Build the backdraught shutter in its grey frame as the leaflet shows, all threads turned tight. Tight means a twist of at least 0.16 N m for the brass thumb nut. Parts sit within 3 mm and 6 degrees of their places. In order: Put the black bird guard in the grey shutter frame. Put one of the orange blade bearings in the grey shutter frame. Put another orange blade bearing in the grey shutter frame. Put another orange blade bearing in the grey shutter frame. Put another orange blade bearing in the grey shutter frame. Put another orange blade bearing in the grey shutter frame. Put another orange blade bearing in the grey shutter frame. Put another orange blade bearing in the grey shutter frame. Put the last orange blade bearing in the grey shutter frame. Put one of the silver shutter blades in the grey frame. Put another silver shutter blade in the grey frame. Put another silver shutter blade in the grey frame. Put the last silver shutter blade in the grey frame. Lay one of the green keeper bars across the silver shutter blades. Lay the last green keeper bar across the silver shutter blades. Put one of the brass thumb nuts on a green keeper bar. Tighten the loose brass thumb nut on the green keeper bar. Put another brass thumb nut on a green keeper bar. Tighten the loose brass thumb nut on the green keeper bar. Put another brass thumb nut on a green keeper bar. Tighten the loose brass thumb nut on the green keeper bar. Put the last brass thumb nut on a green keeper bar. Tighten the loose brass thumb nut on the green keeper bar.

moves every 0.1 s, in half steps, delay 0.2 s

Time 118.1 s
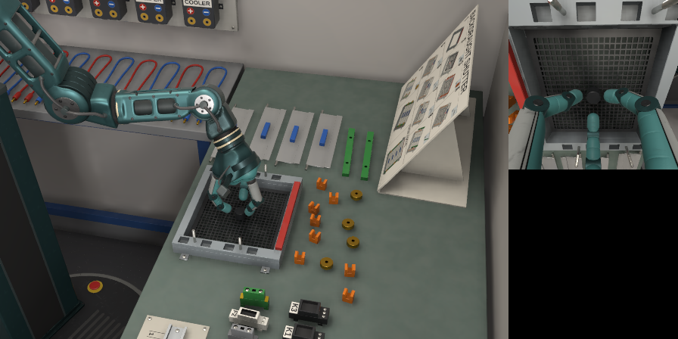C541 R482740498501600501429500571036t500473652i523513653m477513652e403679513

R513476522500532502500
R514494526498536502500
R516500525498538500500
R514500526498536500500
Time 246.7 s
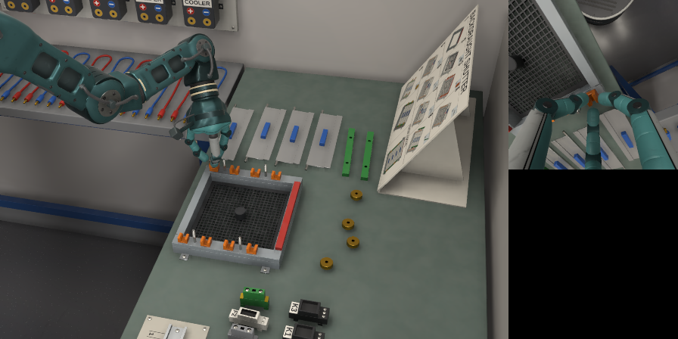C541 R466736531500600500472500596015t500484652i514508653m487508653e418669498

Rt500505500m505497500
Rt500505500i495497499m505497499
Rt500505500i495497499m505497499
Rt500505500i495497500
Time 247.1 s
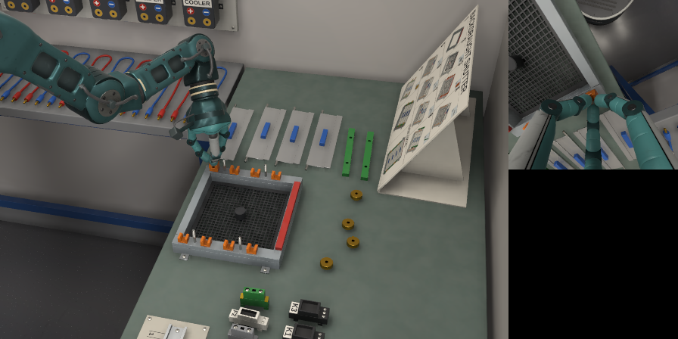C541 R466736531500600500472500596004t500489652i509505653m492505653e418669498

Rt500502499i498499499
R500504500t500505498i494497497m507496497
R498512501500502500500
R499518503m507496496
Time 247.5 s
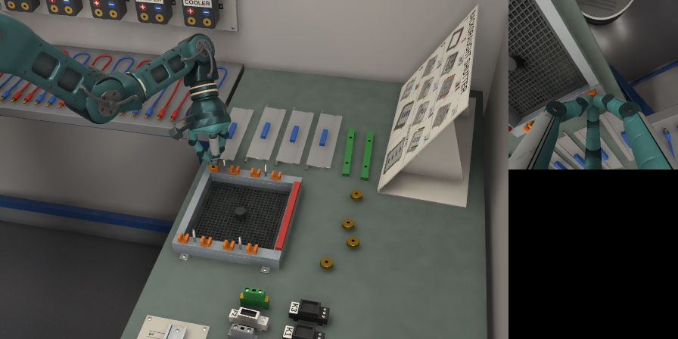C541 R466736531500600500472500596000t500492653i507504653m493504654e418669498

R498522501t500506497i493496496m508495495
R497526499499500503500t500508496i490494494m511494493
R497530499i490494495
R499532498
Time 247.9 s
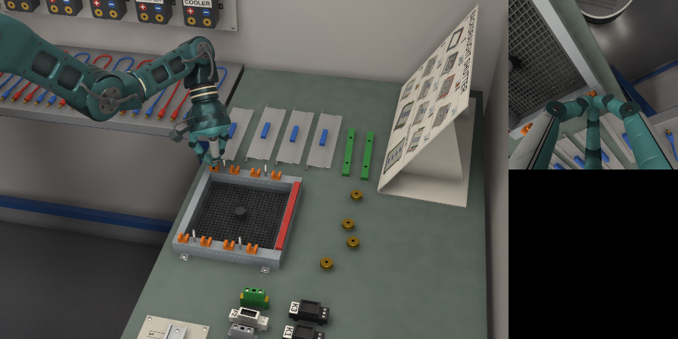C541 R466738531501600500473500596000t500493653i507504652m494504653e419669499

R500534496t500506497i493496497m510494495
R503536498
R506536501m510494495
R504534502t500507497i492496498m511494494
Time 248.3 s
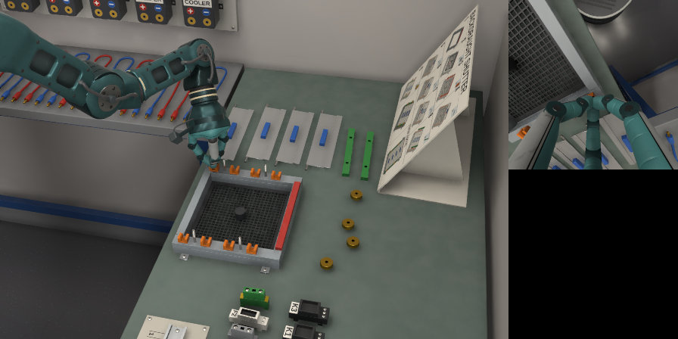C541 R466739532500600501473499596000t500493652i505503651m493504653e420668500

R497534502t500508496i492495497m511493493
R494534499
R493534493
R497534488
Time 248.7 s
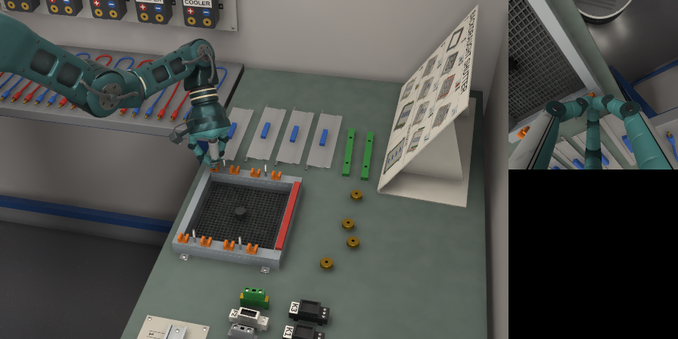C541 R466740532500600501473500596000t500492653i505503650m493504653e420667500

R504534488
R506526491
R504510495
R502488499
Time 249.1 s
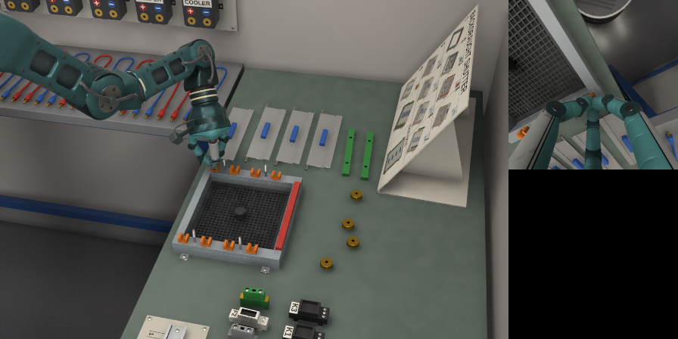C541 R466740532500600501473499596000t500493653i505503650m493504653e420668499

R501464497
R499448498501498497500
R494452499504496495500
R494470499
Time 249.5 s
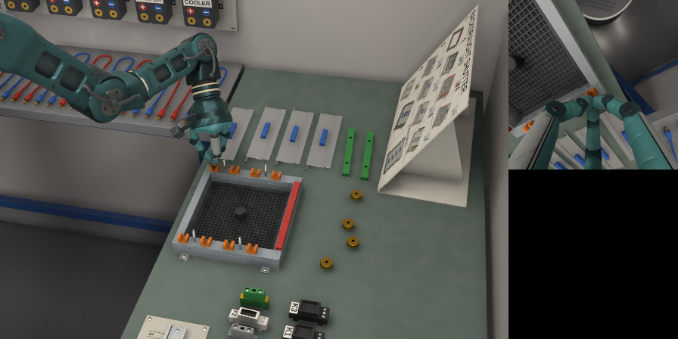C541 R467735531499600500473500596000t500493653i506504652m493504653e419669499

R499488498502498499500
R503500501
hold
Rt500504498i495497498m507496497
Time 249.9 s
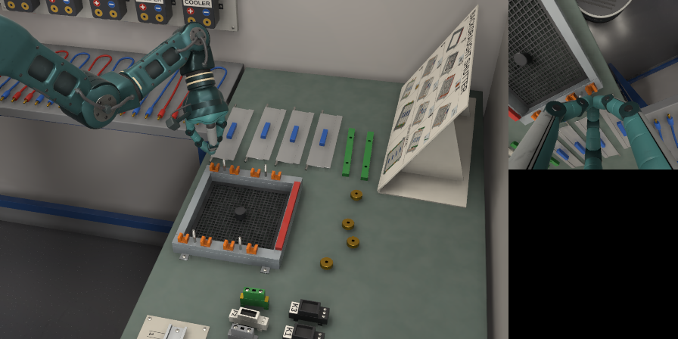C541 R466729531502600502471498596000t500493653i506504652m493504653e417671497

hold
Ri496498498
R498498501m507496496
hold
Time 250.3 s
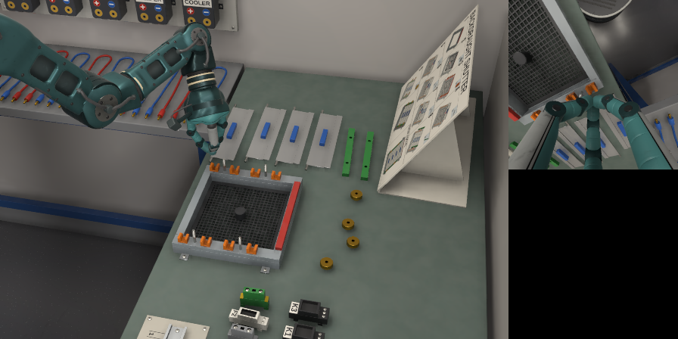C541 R466729531502600502471498596000t500492653i506504653m493504654e417671497

hold
Rm506496496
Rt500504498
R499500498
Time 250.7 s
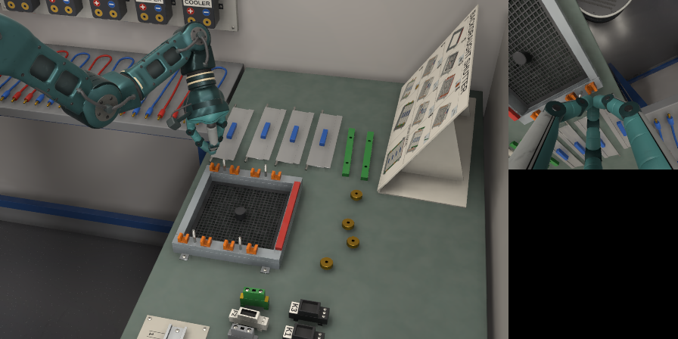C541 R466729531502600502471498596000t500492653i507504653m493504654e417671497

R503500498500492500500
R508502497500484500500
R512502497500476500500
R514500496500470500500
R516500495498466501500
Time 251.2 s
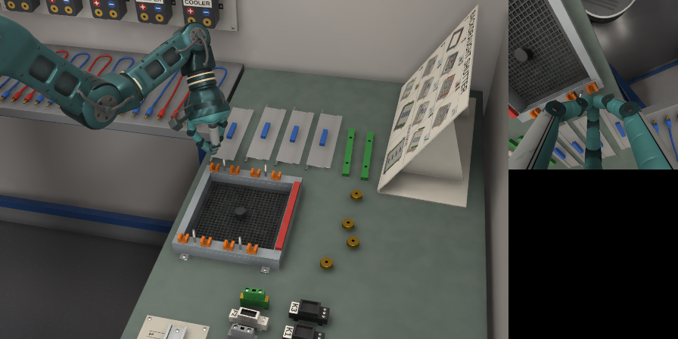C541 R466729531501600502465498594000t500492653i507504653m493504654e417671496

R516502495497464499500
R517502496499464498500
R517502496500464500500
R516500495500464500500
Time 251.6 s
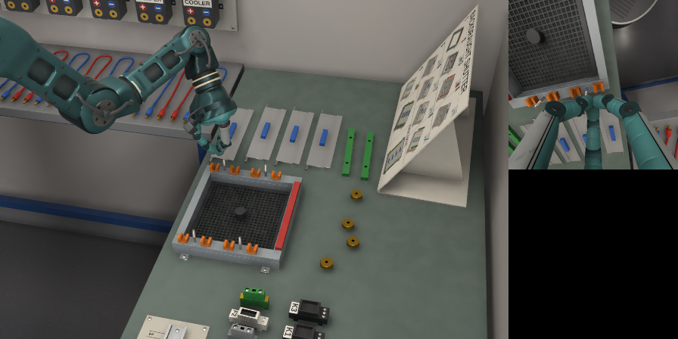C541 R470729530500600501443499582000t500492653i507504653m493504654e416672494

R516500495500464500500
R514502496500464500500
R515502497499464498500
R516502495499464498500m506497497
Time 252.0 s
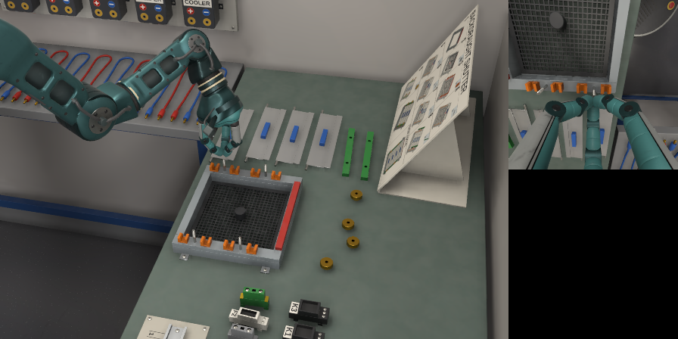C541 R473729529500600501423499563000t500492653i507504653m493504654e415674491

R517500496500466500500
R517500496500466500500
R514506496499468498500i496498497
R508528497500480500500
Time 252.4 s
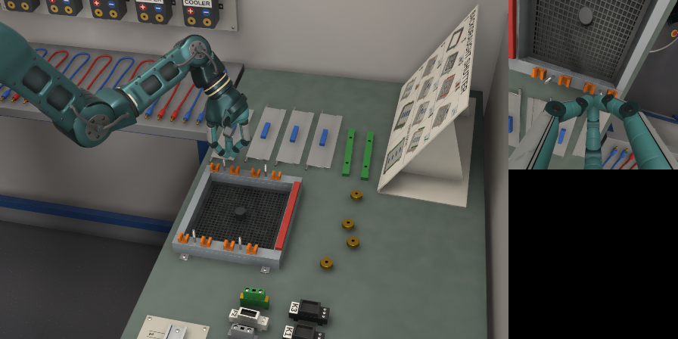C541 R477730528500600501409499540000t500492653i507504653m493504654e414676489

R502546499500492500500
R500546500
R500538500m505497496
R500528500502500499500
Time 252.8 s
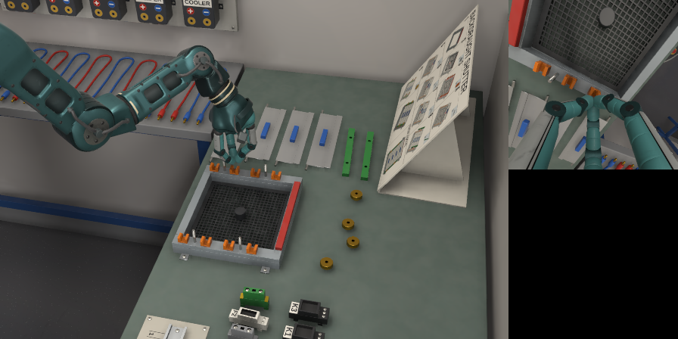C541 R479735528500600500403500525000t500492653i507504652m493504654e414676487

R496524498i496498498
R496530498t500507497i492496496m509495495
R496534498i492495496m510494495
R500536500t500506497i493496497m509495496
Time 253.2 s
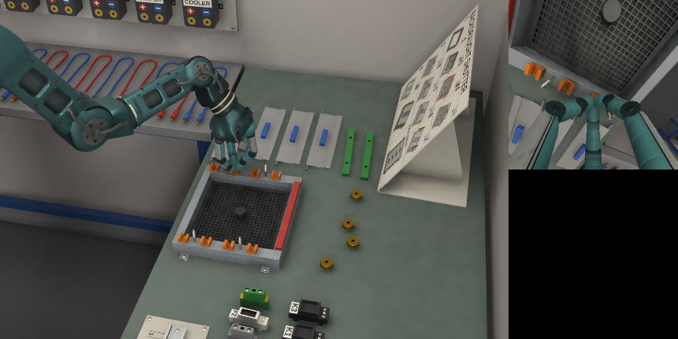C541 R479739528501600501403501525000t500492652i507504652m494504652e414676487

R502536503
R498536504
R492536503t500506497
R489536498t500508497i491495496m511494495
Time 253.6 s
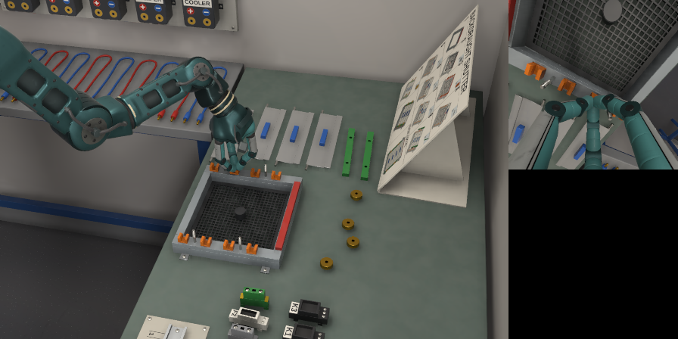C541 R479739528501600501403501524000t500493652i506504651m494504652e415676487

R489536490
R495536489
R501534490
R501520494
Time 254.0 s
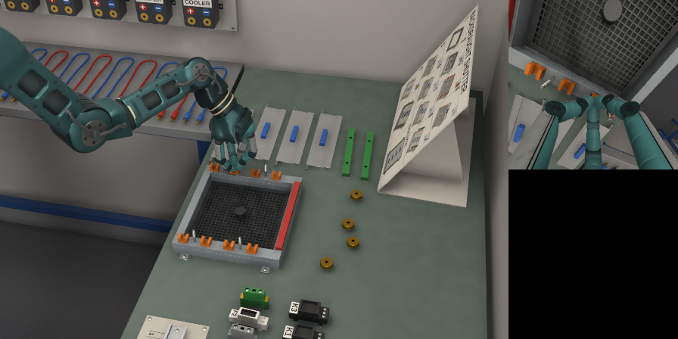C541 R479739528502600502403501525000t500493652i506504652m494504652e414676487

R499502498
R498478501
R498454501
R497446499
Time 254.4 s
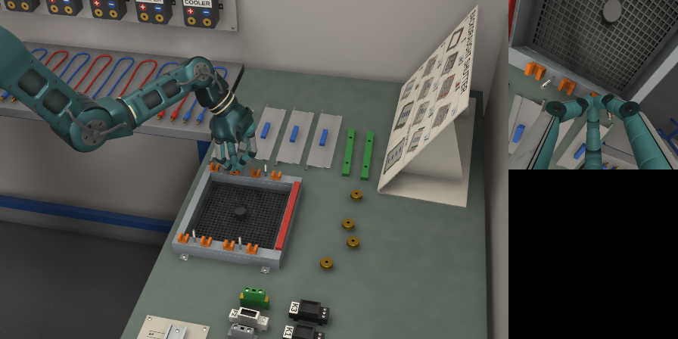C541 R479739528501600501403500525000t500493653i506504652m494504653e414676487

R496458498
R499478498
hold
hold
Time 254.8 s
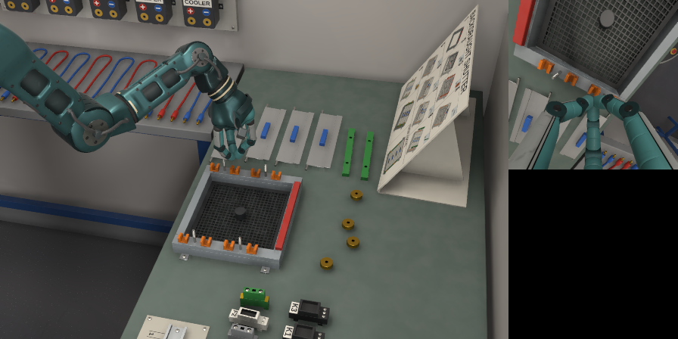C541 R479730528500600501403500525000t500493653i506504652m494504653e414676487

hold
Rt500504498i495497498m507496497
hold
R502494503500498500500t500502498i497498498m504498497
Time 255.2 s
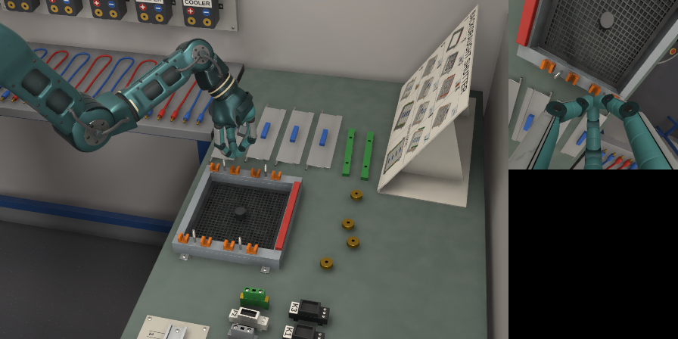C541 R479729528500600500403500525000t500493653i506504652m494504653e414676487

R512486511t500494499i504503499m496502498
R526484521500496500500t500485500i513507500m487507499
R540490532500494500500t500483500i515509500m485509500
R541496533500494500500t500488500
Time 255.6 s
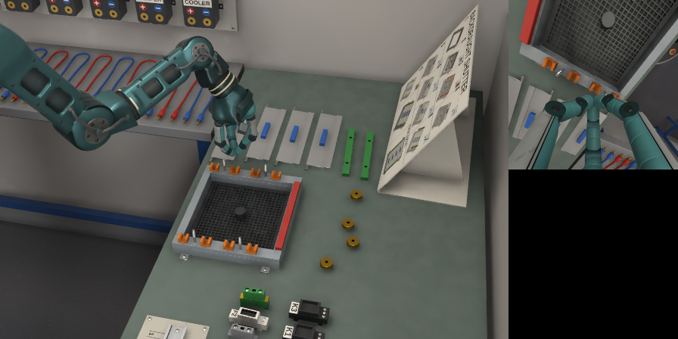C541 R480728529500600500403500524000t500491653i507504653m493504653e415676488

R532498527500494500500m493504500
R518500517
R507500507
hold
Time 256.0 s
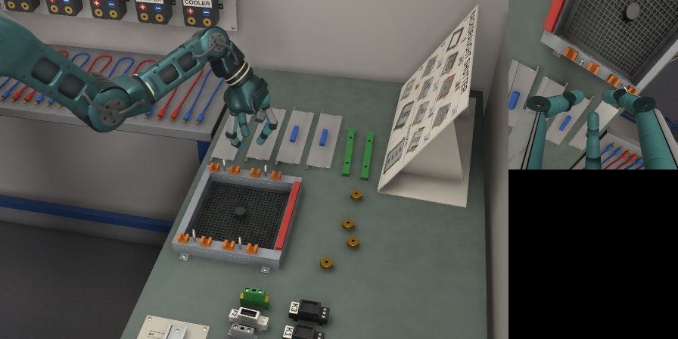C541 R488726535500600500402500520033t500475652i521512652m479512653e422670494

hold
hold
hold
hold
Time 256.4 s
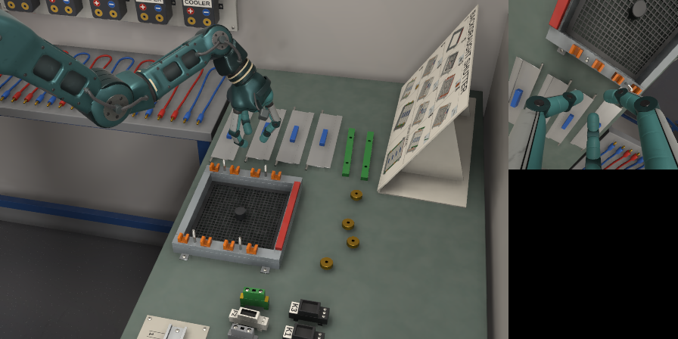C541 R489726536500600500402500519034t500475652i522513653m478513652e423669495

R502502499
hold
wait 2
B501500505
B502500518
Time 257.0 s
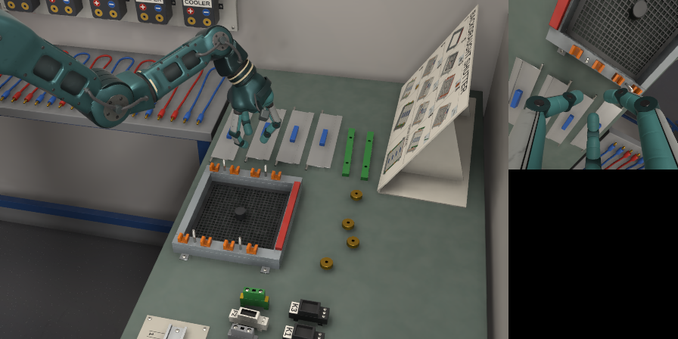C541 R489726536500600500402500519034t500475652i522513653m478513652e423669495

B505500537
R498500504 B507500553
B508500564
B508501565
